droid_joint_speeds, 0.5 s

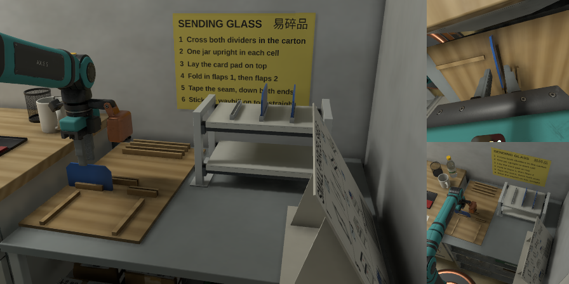R joints -32 0 107 0 73 97, 555 312 96, 0 0 -100, 91 43 0, 26. Base. Camera 33 -552 509, 71 60 -36, 64 -77 -2

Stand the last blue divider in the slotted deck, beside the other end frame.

[0.00, 0.02, 0.05, 0.00, -0.07, 0.00, 0.76, 0.000, 0.000, 0.000]
